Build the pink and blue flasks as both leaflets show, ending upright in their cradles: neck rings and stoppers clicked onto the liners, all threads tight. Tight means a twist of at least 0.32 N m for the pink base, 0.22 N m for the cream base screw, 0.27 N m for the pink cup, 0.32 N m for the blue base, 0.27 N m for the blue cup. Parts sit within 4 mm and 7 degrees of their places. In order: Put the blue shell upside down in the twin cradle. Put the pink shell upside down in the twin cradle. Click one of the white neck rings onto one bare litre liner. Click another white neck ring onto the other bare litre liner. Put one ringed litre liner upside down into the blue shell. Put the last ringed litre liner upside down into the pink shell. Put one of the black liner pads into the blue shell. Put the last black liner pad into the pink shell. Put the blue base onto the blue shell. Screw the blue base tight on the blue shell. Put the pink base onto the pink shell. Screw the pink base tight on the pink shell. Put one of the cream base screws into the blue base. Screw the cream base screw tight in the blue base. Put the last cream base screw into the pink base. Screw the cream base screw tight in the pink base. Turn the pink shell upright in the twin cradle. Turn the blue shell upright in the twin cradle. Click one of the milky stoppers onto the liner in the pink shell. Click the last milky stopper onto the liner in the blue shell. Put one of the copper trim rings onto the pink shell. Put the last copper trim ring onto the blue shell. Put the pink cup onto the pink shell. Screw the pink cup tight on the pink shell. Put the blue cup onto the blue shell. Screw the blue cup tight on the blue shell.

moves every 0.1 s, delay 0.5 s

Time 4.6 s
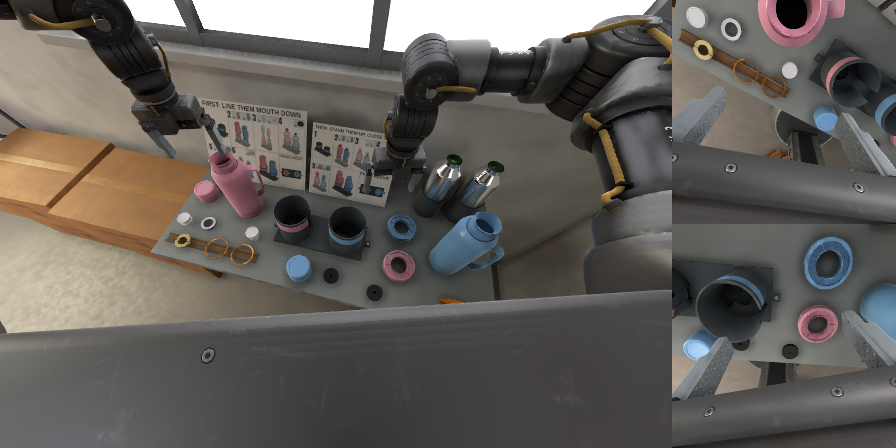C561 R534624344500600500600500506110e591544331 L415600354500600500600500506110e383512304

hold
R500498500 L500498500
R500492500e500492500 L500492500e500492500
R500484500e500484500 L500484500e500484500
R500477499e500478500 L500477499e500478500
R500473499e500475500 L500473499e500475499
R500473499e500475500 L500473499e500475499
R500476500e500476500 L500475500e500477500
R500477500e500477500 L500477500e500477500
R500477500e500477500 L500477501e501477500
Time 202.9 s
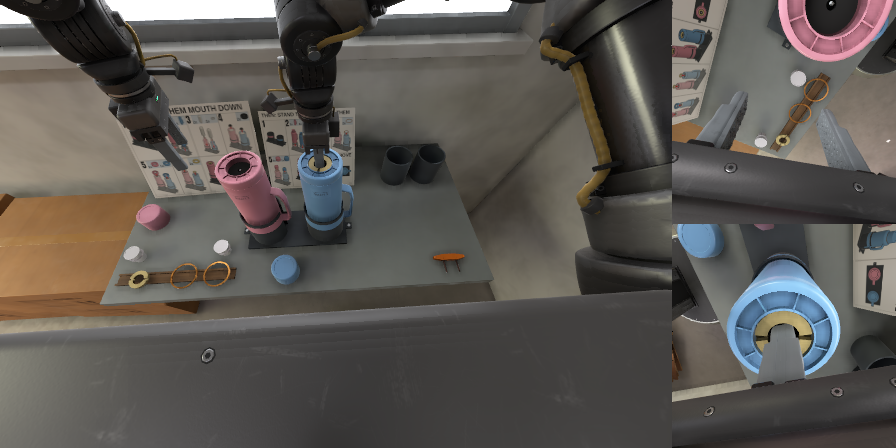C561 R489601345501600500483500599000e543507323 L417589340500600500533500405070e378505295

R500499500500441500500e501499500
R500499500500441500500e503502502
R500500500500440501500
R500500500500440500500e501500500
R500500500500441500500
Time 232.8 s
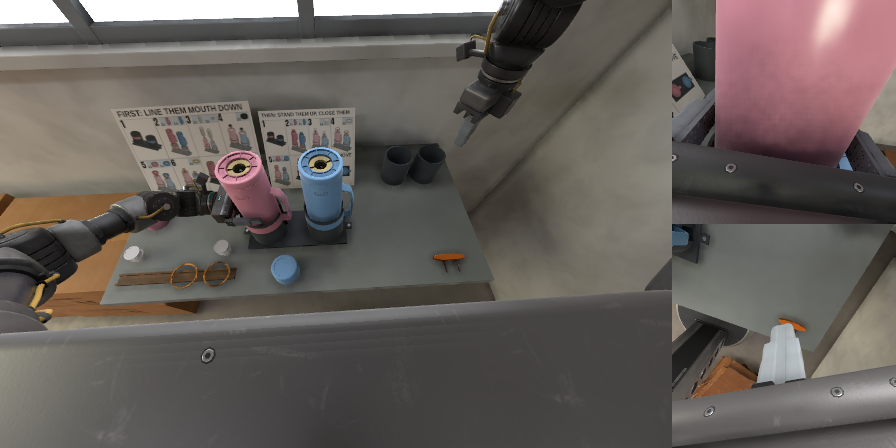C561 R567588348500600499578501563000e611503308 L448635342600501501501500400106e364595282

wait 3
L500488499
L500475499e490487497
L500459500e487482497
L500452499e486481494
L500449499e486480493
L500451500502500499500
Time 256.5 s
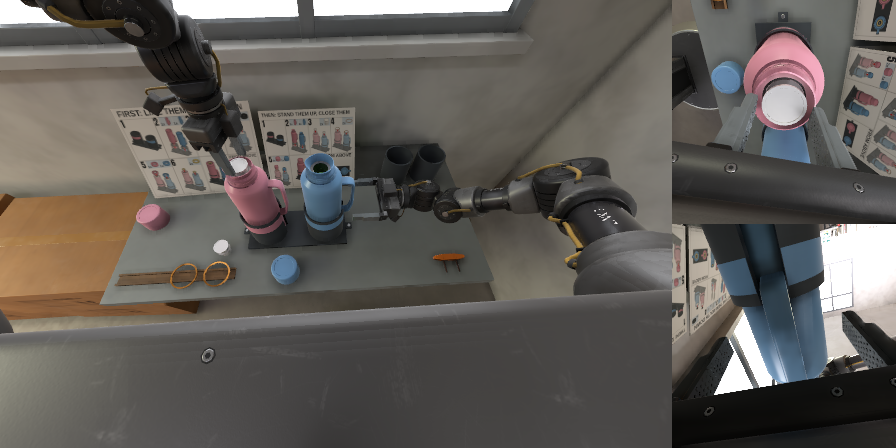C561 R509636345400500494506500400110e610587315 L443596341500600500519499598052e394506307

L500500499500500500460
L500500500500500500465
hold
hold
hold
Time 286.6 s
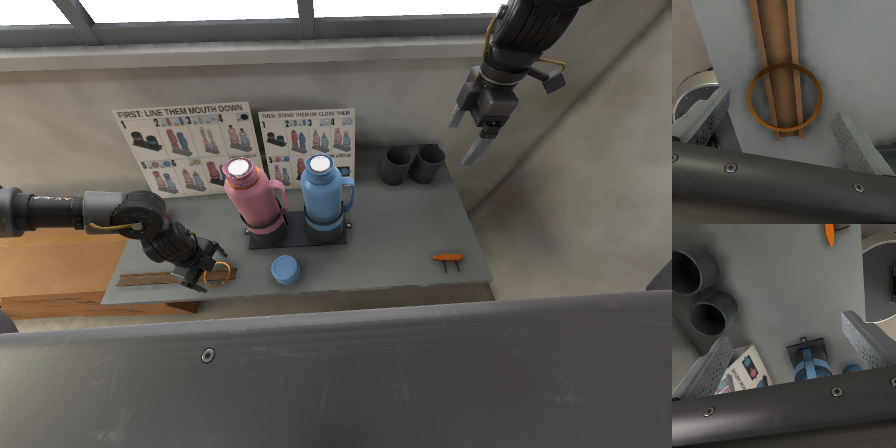C561 R567589349500600500499500400110e610502307 L406671302500600500529500596103e357564289

L500500500500500500460
L500500500500500500460
L500500500500500500460
L500500500500500500490
L500500500500500500490
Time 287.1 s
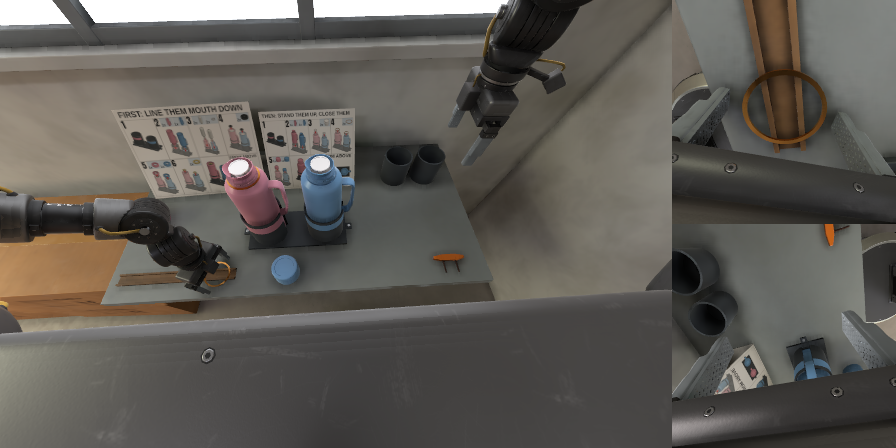C561 R567589349500600500499500400110e610502307 L406675302500600500529500596103e358568289

L500500500500500500490
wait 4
L501490500
L502478500e495492496
L506463503
L511454505
L516446509
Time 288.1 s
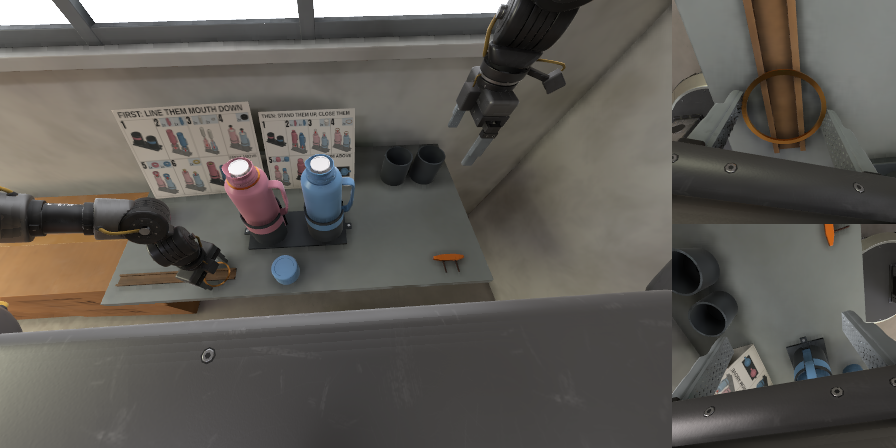C561 R567589349500600500499500400110e610502307 L406675302500600500529500596079e358568289

L519445510e511462519
L521444511e515456519
L520444510e516454517
L520444509e517455513
L520445509e517452509
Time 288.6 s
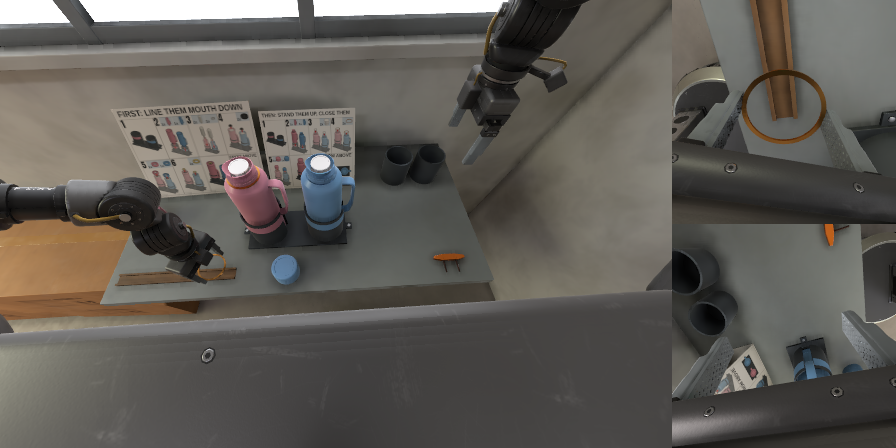C560 R567589349500600500499500400110e610502307 L409659303500600501529499596079e357561289

L520444510e517450505
L520445510e518451501
L521444511e520447497
L520445510e520448493
L520445510e518455490
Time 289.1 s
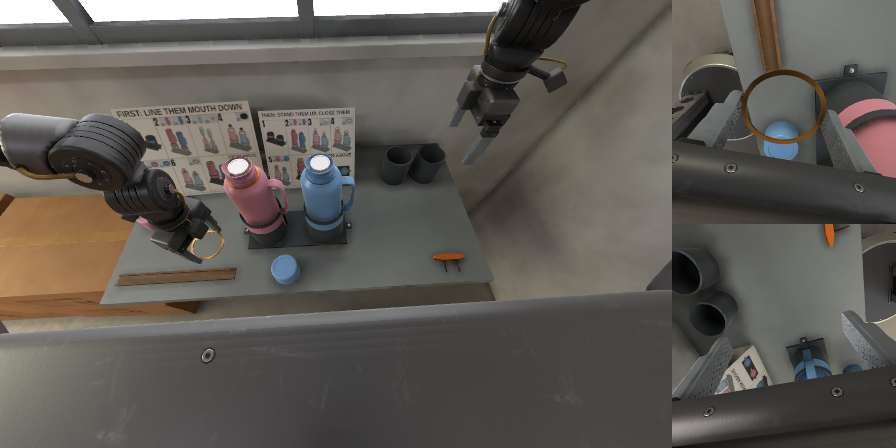C561 R567589349500600500499500400110e610502307 L419630308500600501529499596079e363539297

L521446511e519462491
L529455515500504500500e526468500
L538466519500508500500e536475511
L546483524500512500500e544485521
L551494527500515500500e549493526
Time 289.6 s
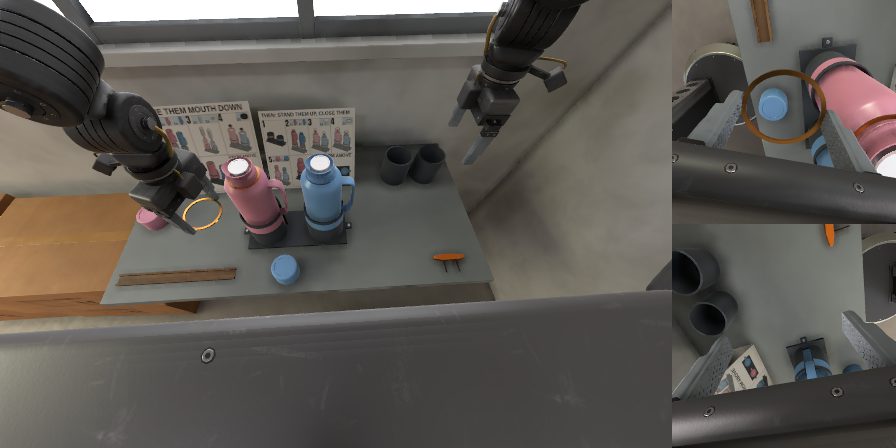C561 R567589349500600500499500400110e610502307 L429602313500600500529500596079e373513296

L553503527500516500500e551499528
L553506527500517499500e552502526
L551510526500517499500
L551514526501517499500
L551518526501516500500
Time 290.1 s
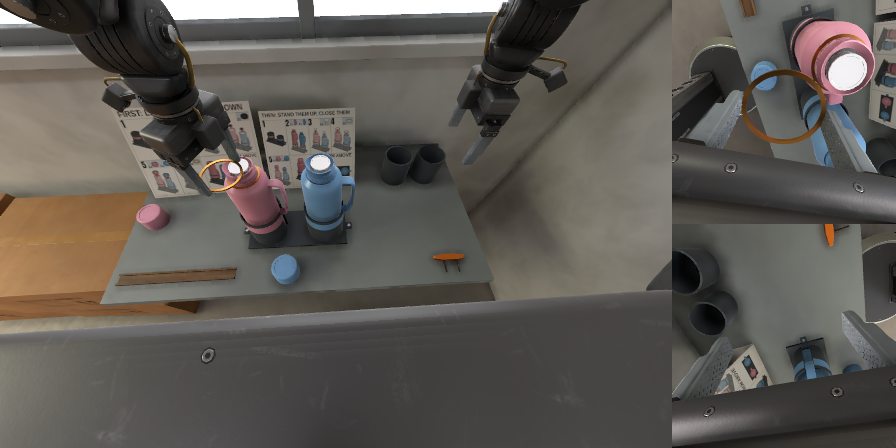C560 R567589349500600500499500400110e610502307 L447584323500600500541500591079e389498299

L549518526501515500500
L541515522501513500500
L530511516501510499500
L515506509501506499500
hold
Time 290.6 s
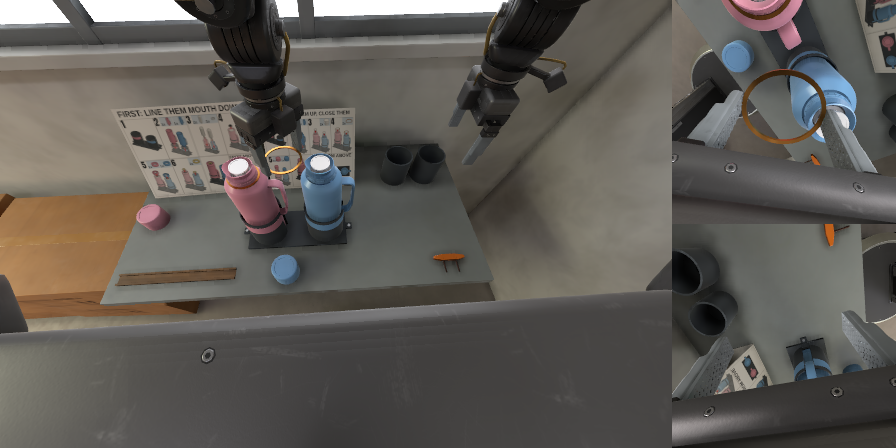C561 R567589349500600500499500400110e610502307 L474589336500600499566500575079e416500311

hold
hold
L500503500
L500506499
L499508499
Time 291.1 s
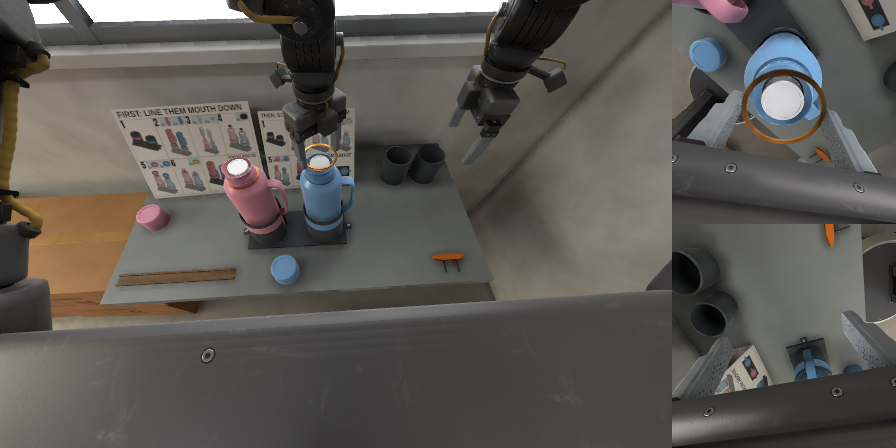C561 R567589349500600500499500400110e609502307 L490594344500600500578500563079e436505316

L499508499
L499508499
L500508500
L500507500
L500507500499500500500
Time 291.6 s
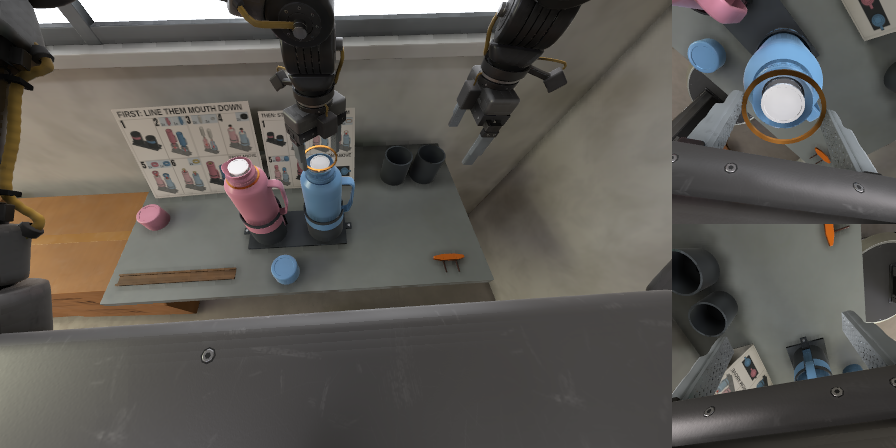C561 R567589349500600500499500400110e610502307 L489596344500600500578500563079e436506317

L499506500497500498500
L499506500495500496500
L499505500494500495500
L500504500495500495500
L501502499497500497500
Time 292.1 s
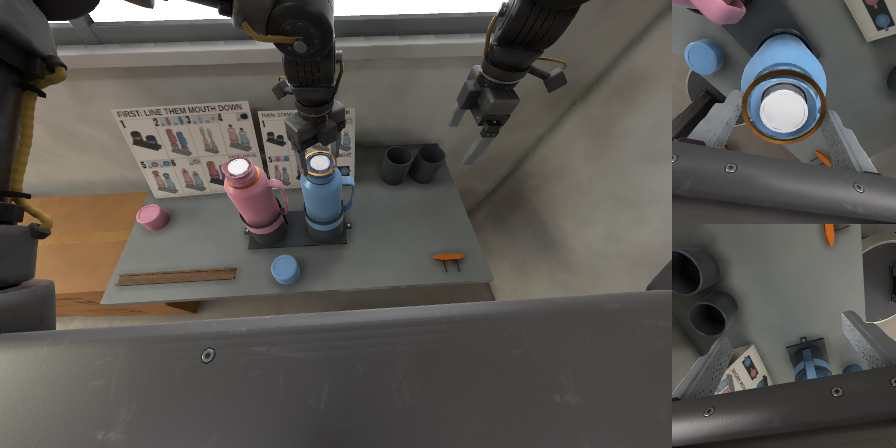C561 R567589349500600500499500400110e610502307 L489600344500600500578500563079e436509318

hold
L502500498
L502500498
L501501498502500502500
L500502499504500504500
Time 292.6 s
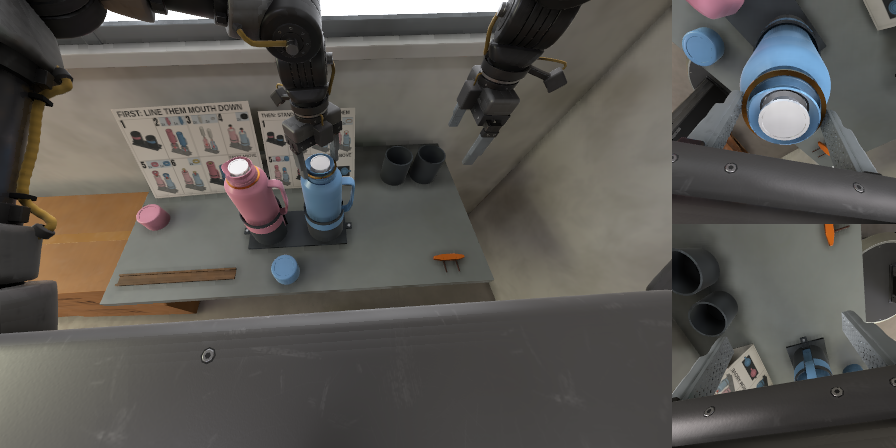C561 R567589349500600500499500400110e610502307 L489603344507599492578500563079e433513320

L500503499506500505500
L500503499506500504500
L500504500504500503500
L499505501
hold
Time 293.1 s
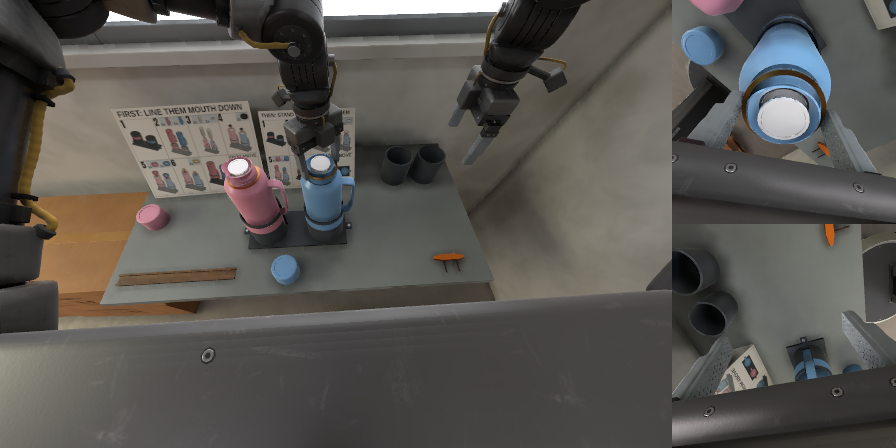C561 R567589349500600500499500400110e610502307 L490603343505600493578500563079e433513320

hold
hold
L500496500
L500490500
L499485500
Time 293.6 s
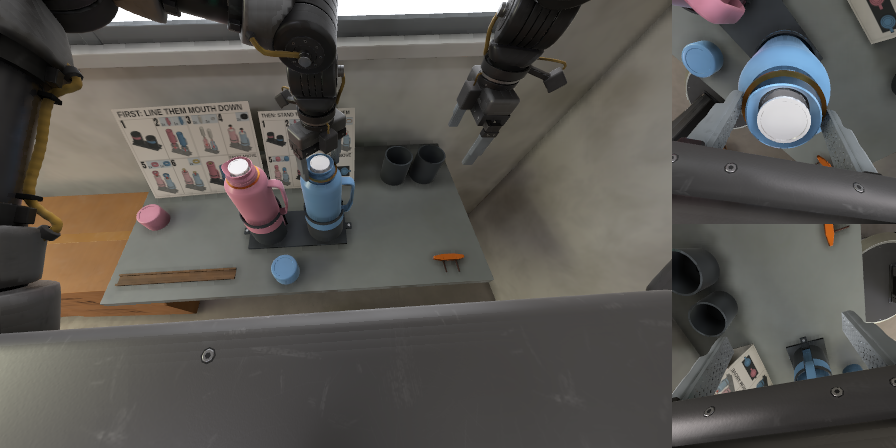C560 R567589349500600500499500400110e610502307 L489604344499600500578501563079e437511320

L499485500
L500485500
L500486500
L500491500
hold
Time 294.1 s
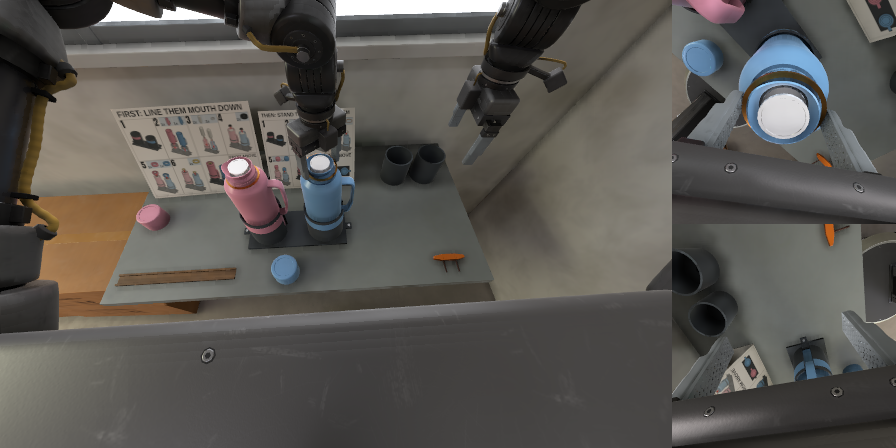C561 R567589349500600500499500400110e610502307 L490602344500600500578500563079e437510319

hold
hold
L500502500497500497500
L500504500494500495500
L499505500493500494500
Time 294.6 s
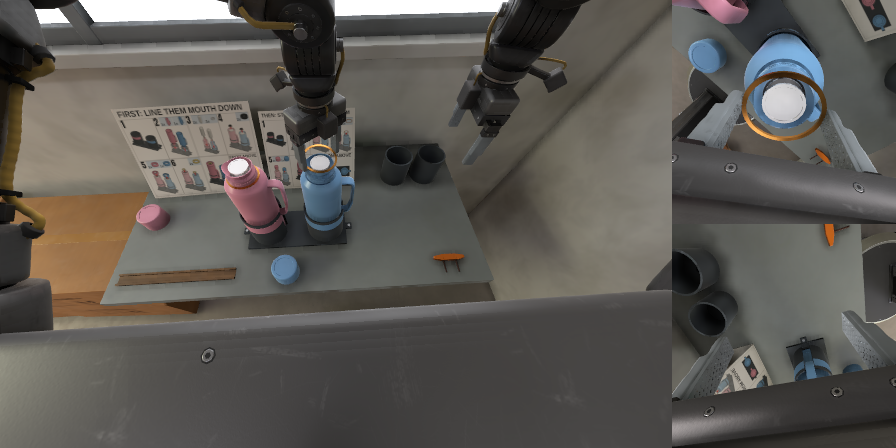C561 R567589349500600500499500400110e610502307 L489596344500600500578500563079e436506317

L500506500493500494500
L500506500
L500507499
L500507499500500500500
L501507500499500499500
L500506500497500497500
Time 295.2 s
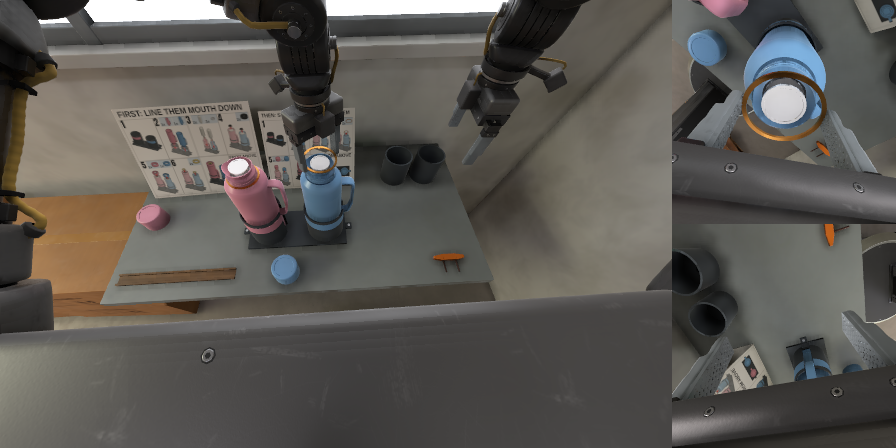C561 R567589349500600500499500400110e610502307 L489597344505600493578500563079e433509318

L499506500495500495500
L499505500494500495500
L499504501495500496500
L501502499497500498500
L502501498
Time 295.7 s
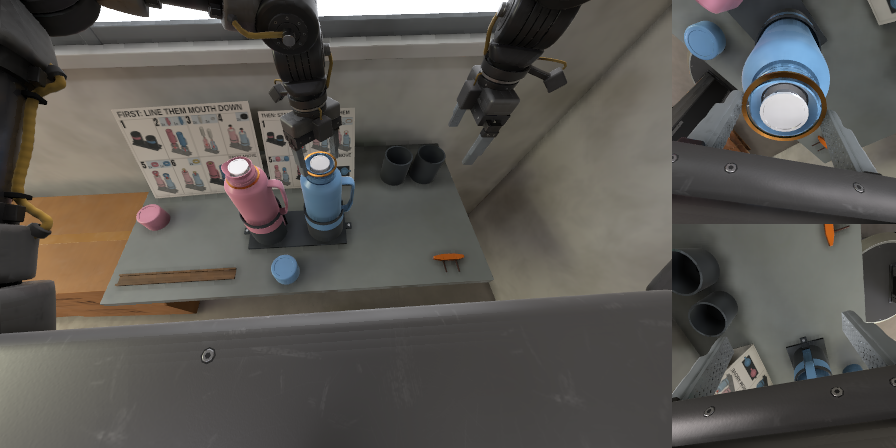C560 R567589349500600500499500400110e610502307 L489600344509599489578500563079e431512320

L502500497
L501500498
L501500499502500502500
L501501499504500504500
L500502499506500505500
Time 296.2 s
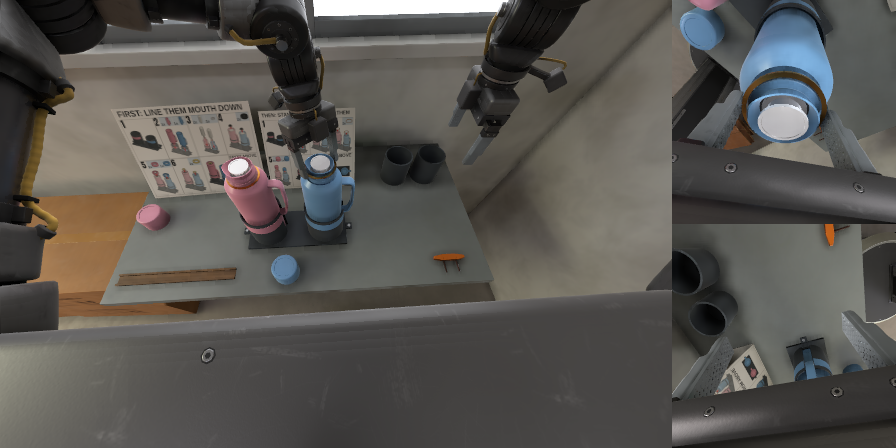C561 R567589349500600500499500400110e610502307 L489603344516597481578500563079e428517322

L500503499506500504500
L499504500504500503500
L499504501
hold
hold
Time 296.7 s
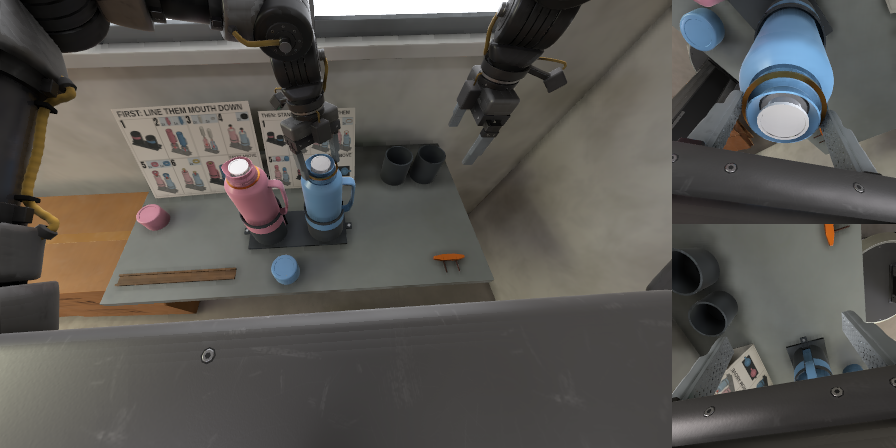C561 R567589349500600500499500400110e610502307 L490603343513598484577500563079e430516321

hold
hold
hold
L499503500
L499505500
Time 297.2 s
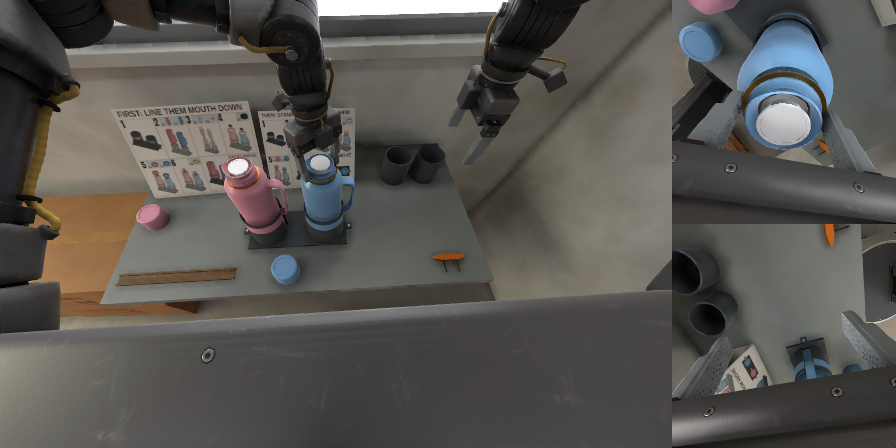C561 R567589349500600500499500400110e610502307 L490605344508599490577500563079e432515321

L499506500
L500506500500500500521
L500504500
hold
hold
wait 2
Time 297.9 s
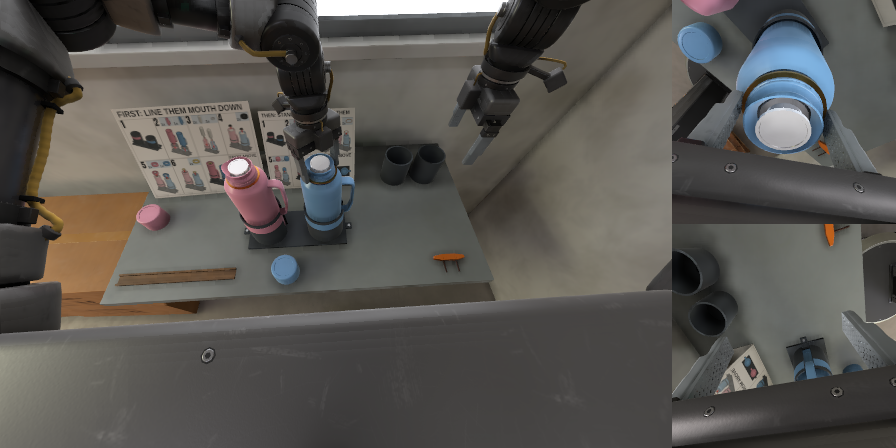C561 R567589349500600500499500400110e610502307 L489606344509599490577500563079e432516321

hold
hold
L500490500
L500479500500499500504
L500464500499492501500
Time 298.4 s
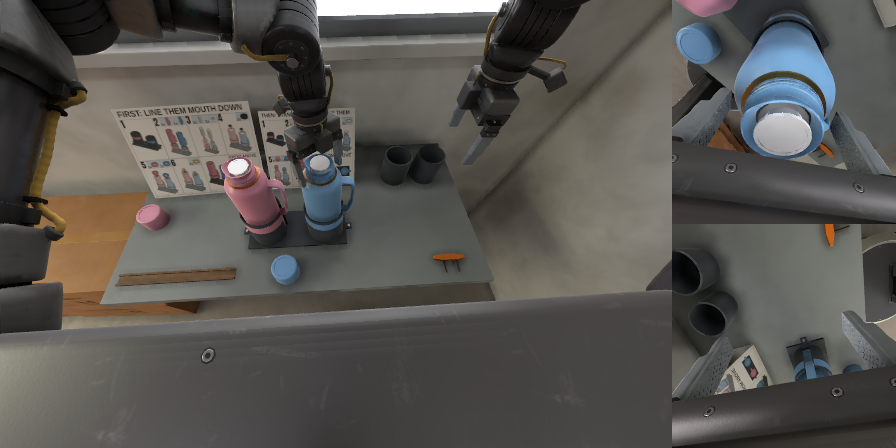C561 R567589349500600500499500400110e610502307 L490607344509599490577500563100e432517322

L497457500498483502500
L484461500498470503500
L469473501498460504500
L453487503497455505500e462489490
L445496503497455505500e458492488
L442499502497455505500e454498488
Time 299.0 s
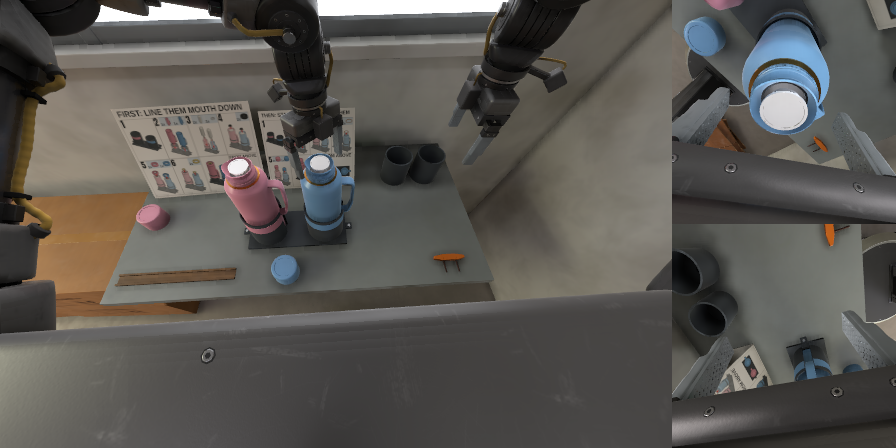C561 R567589349500600500499500400110e610502307 L490597344509599490572501569104e431512320

L442500502498455505500e456497486
L442500502498456504500e459496484
L441500502498455504500e460499483
L441500502497455504500e464498482
L442500503497455504500e468499482
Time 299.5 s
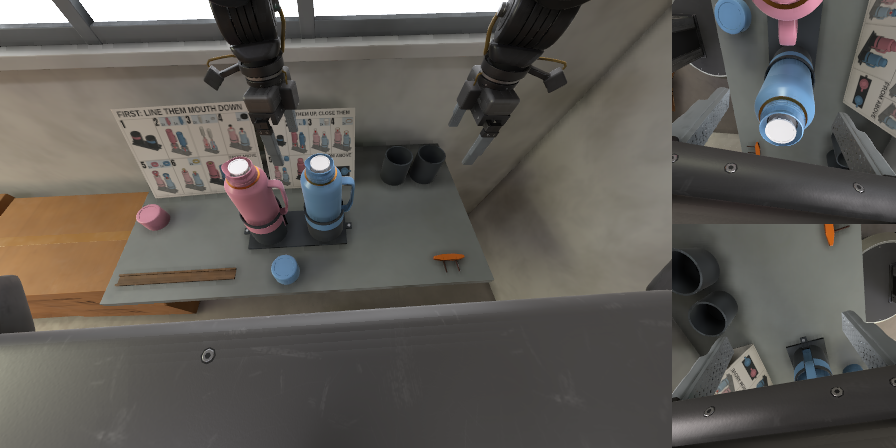C561 R567589349500600500499500400110e610502307 L469587345508599492508508599104e417505314

L442500503498455504500e467503482
L442500502498455504500e469506483
L442499502499456504500e474500481
L441500503499455504500e477500482
L443504503499455504500
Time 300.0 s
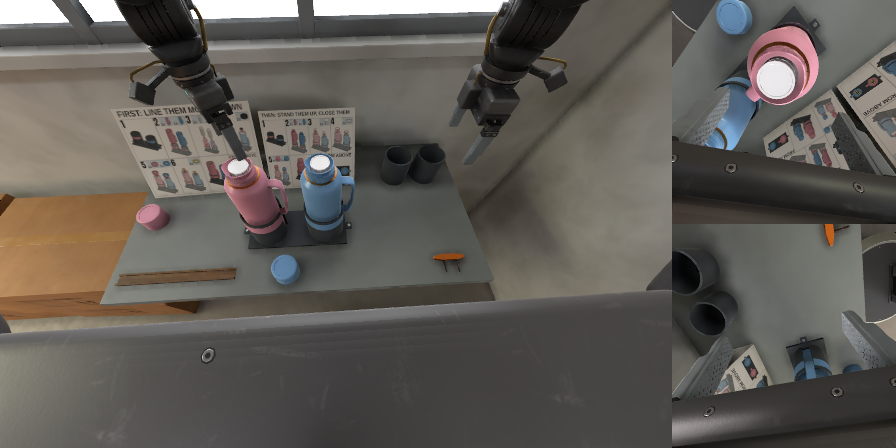C561 R567589349500600500499500400110e610502307 L439587346507600493433510574104e395504306

L443509502498453504500
L446518502498452503500
L449526503499451503500
L454535502499451503500
L459541502499453502500
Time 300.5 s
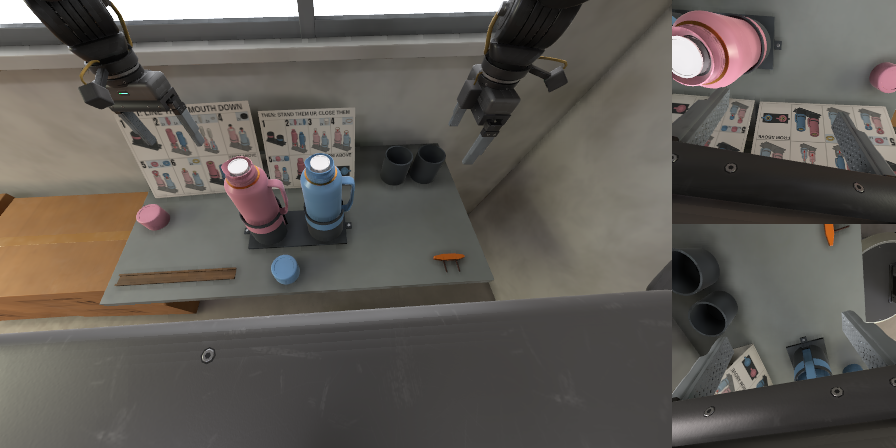C560 R567588349500600500499500400110e610502307 L409587348505600495400506501104e380505297

L463545502500454502500e484530498
L465546502500455502500
L465546502500455502500
L464546502500455502500
L465546502500455502500
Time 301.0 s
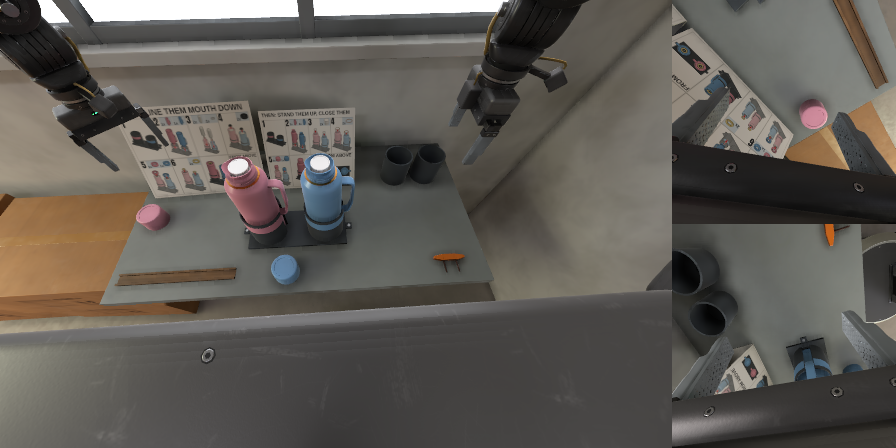C561 R567589349500600500499500400110e610502307 L383600349504600496434500425104e368516293

L465546502500455502500
L465547502500455502500
L466546502500455502500
L467544501500457502500
L468542502500459502500
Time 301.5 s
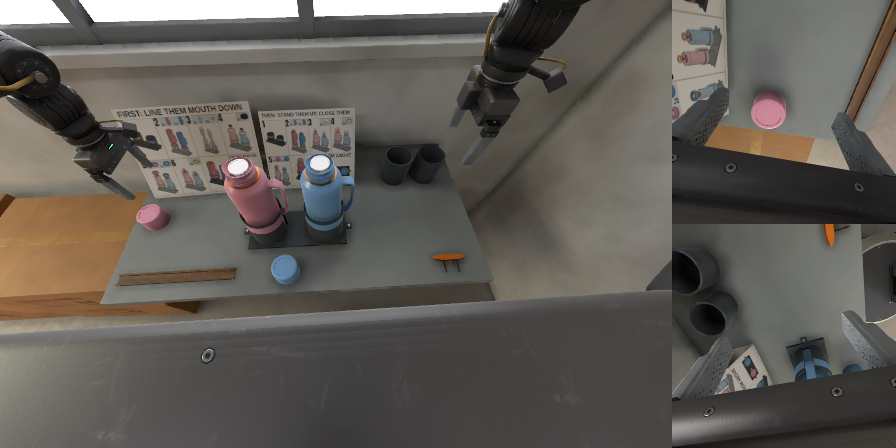C561 R567589349500600500499500400110e610502307 L364624350503600498509498400104e361533293

L473535502501466501500
L481527502501474501500
L490514502501486501500
hold
hold
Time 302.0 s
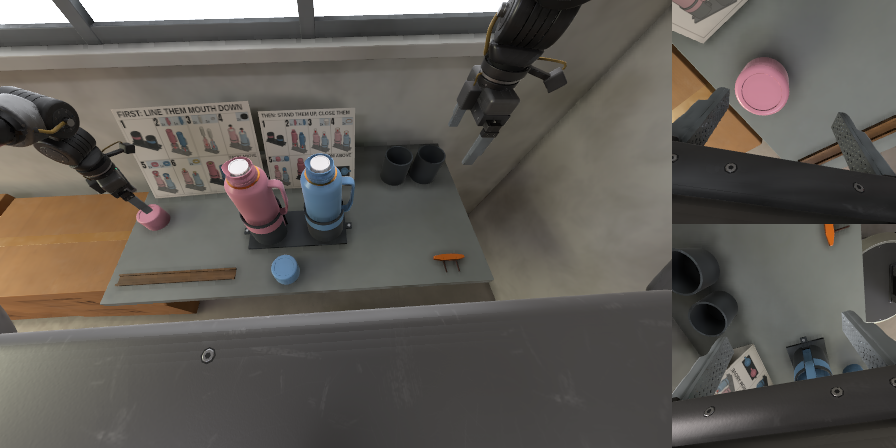C561 R567589349500600500499500400110e610502307 L346647350501600499578499437104e362552296

hold
L500506500
L500513500
L501519500499500500500
L501520500
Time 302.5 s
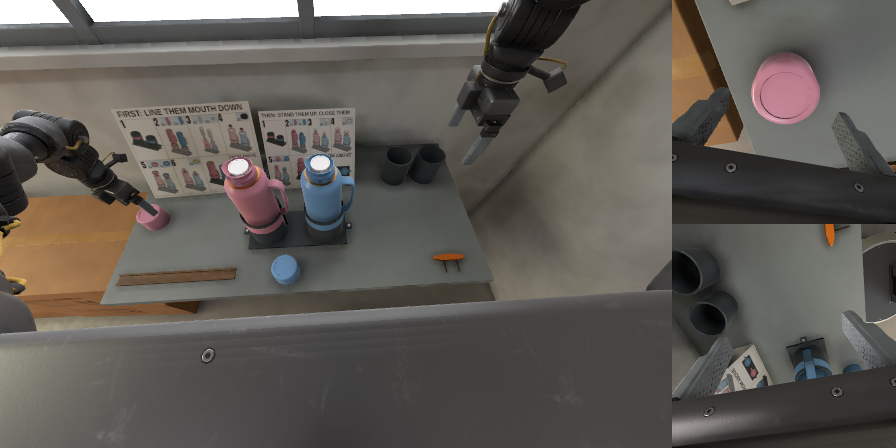C561 R567589349500600500499500400110e610502307 L339657351500600500593500464104e367563301

L501521500
L500521500e510517504
L500520500e511517504
L500517500
L500510500
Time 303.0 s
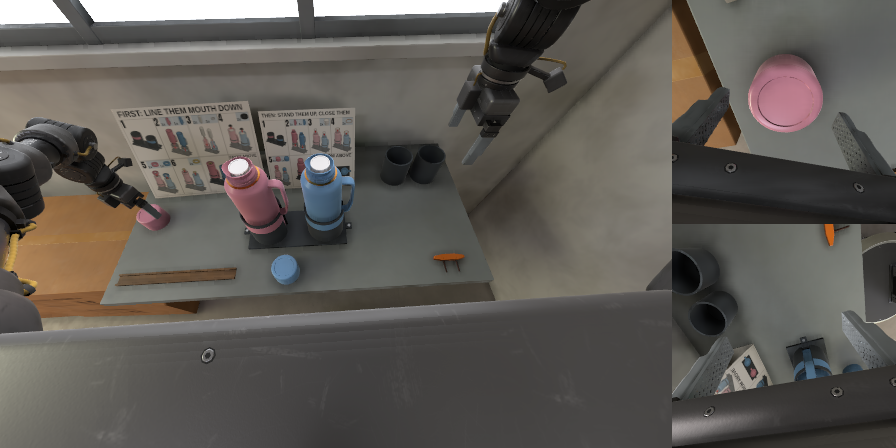C561 R567589349500600500499500400110e610502307 L339662351500600499593500464104e370567302

L500504501
hold
L500500500500500500460
L499499500500500500460
L500500500500500500460
